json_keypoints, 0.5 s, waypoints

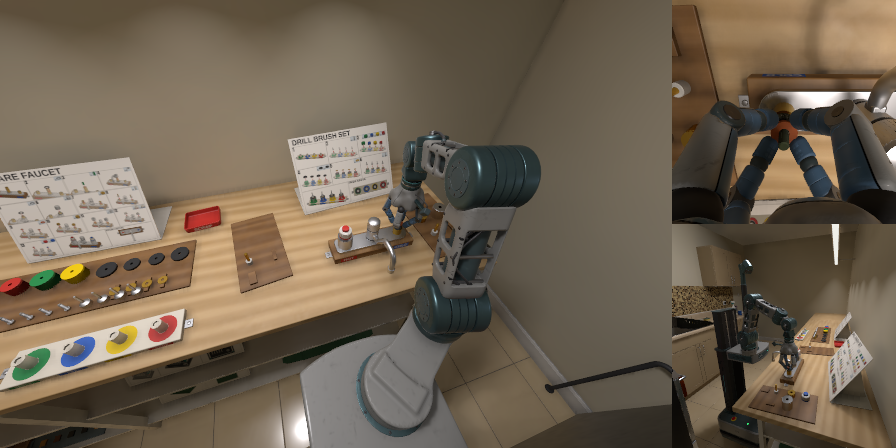R 490 -227 97, 0 0 -100, 69 72 0, 24, tips 0 -21 158, 22 0 157, 0 22 157, -22 0 157. Base. Head -16 47. Camera 17 141 683, 65 -19 -73, -28 -96 0
{"arm": {"points": [490.3, -226.5, 217.4, 475.0, -242.6, 97.5, 505.7, -210.9, 97.4], "thumb": [0.0, -21.0, 157.6], "index": [21.7, 0.0, 157.1], "middle": [0.0, 22.2, 157.5], "ring": [-22.1, 0.0, 157.3]}, "base": [0.0, 0.0, 0.000], "head": [-0.279, 0.821]}

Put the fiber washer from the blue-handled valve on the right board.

{"arm": {"points": [485.4, -267.0, 263.7, 474.9, -277.9, 143.7, 495.5, -256.6, 143.7], "thumb": [0.0, -17.3, 156.1], "index": [18.7, 0.0, 155.6], "middle": [0.0, 16.3, 155.1], "ring": [-17.7, 0.0, 155.7]}, "head": [-0.277, 0.820]}
